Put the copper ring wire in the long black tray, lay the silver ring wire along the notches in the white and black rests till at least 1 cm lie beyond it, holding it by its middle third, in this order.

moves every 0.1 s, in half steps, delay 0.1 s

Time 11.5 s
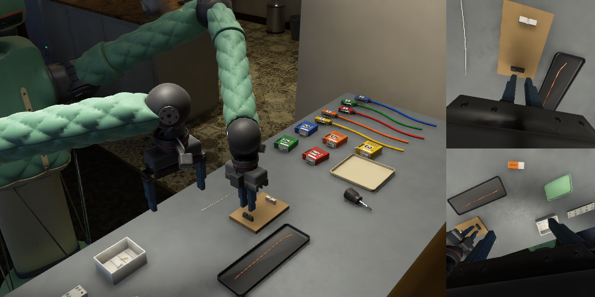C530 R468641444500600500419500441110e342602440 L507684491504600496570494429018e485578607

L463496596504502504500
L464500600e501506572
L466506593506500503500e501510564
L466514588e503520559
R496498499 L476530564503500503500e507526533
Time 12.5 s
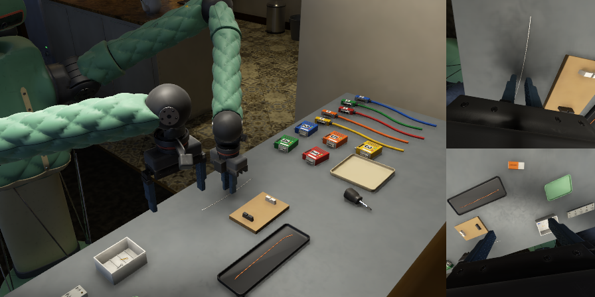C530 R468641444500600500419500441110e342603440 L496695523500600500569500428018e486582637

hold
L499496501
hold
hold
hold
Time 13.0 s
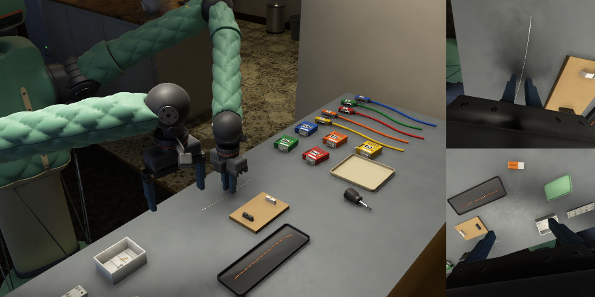C530 R468641444500600500419500441110e342603440 L496696524500600500569500428018e486583637

L499496499
hold
hold
L497498500
hold
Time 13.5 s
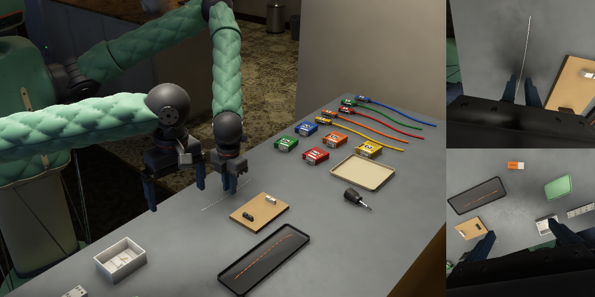C530 R468641444500600500419500441110e342603440 L496696523500600500569500428018e486583637

L497498500
L496502501503498500500
L496506501
L496508501500498500500
L497506503
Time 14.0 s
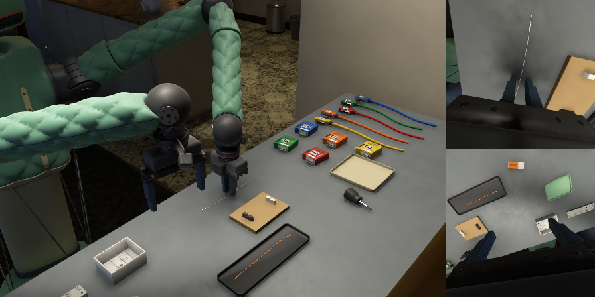C530 R468641444500600500419500441110e342603440 L496697523500600501570501429018e486582635

L497504503
L499502501
L497502500
L497500500
L497496500
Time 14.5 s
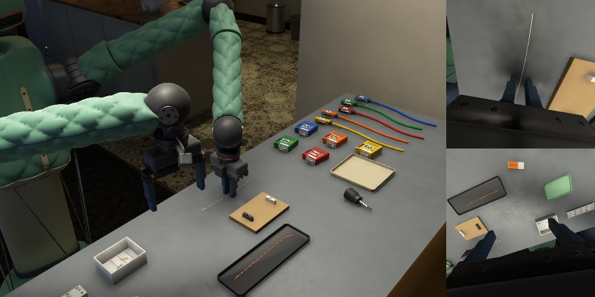C530 R468641444500600500419500441110e342603440 L496699523500600500570500429018e486583635

hold
hold
R496496501
hold
hold
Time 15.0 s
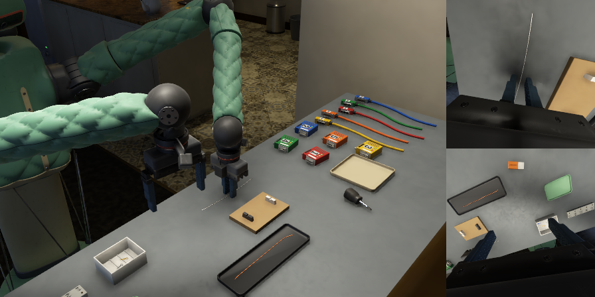C530 R468641444500600500419500441110e342603440 L496699523500600500570500429018e486583635

L496496501500500500497
hold
hold
L499496501501500499497
hold
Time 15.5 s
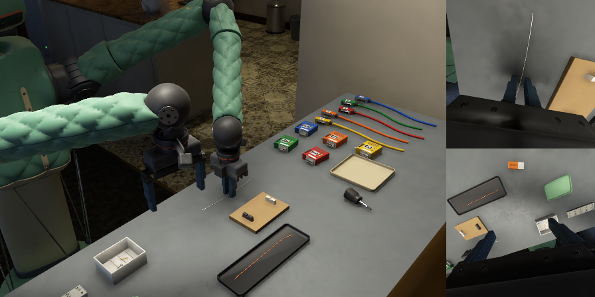C530 R468641444500600500419500441110e341603440 L496699523500600500570500429012e486583635

L497496500500500500497
hold
L497496503500500500497
hold
L497496500500500500497
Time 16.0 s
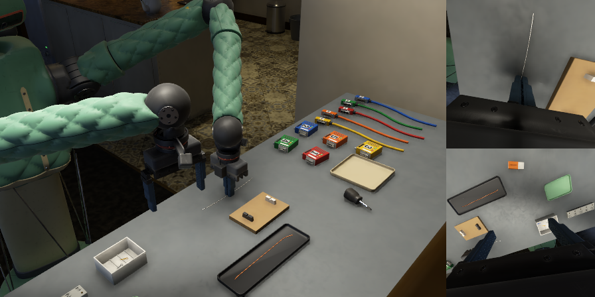C530 R468641444500600500419500441110e342603440 L496699523500600501570501429002e486583635

hold
hold
L497492500
L497482503
L497470503
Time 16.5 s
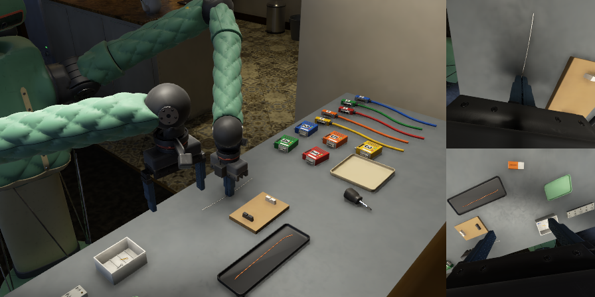C530 R468641444500600500419500441110e341603440 L496698523500600501570501429001e486583635

L497456500
L497448500
L497452500
L496468501
L497482500
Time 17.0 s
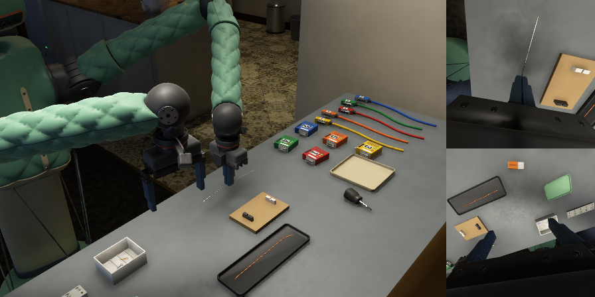C530 R468641444500600500419500441110e341603440 L496688523500600501570501429001e485580638

hold
hold
hold
hold
hold
